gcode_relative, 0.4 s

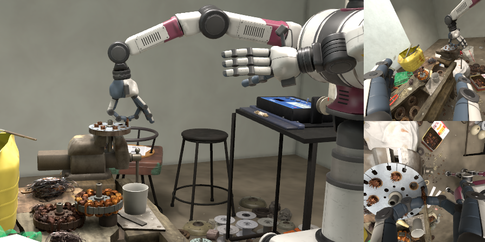R 667 -380 913, -13 1 -99, -99 5 13, 3, tips 0 -11 127, 23 79 145, 0 10 130, -23 77 145. L 533 128 1125, 71 -66 -25, -70 -61 -38, 126, tips 0 76 145, 23 -74 147, 0 -74 147, -23 -74 147. Camera 1101 1153 1233, -37 -91 -19, -93 38 3

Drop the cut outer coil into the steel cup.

T1 G91 G1 X0.3 Y-0.3 Z20.2 A0.1 B0.9 C0.0 S0.3
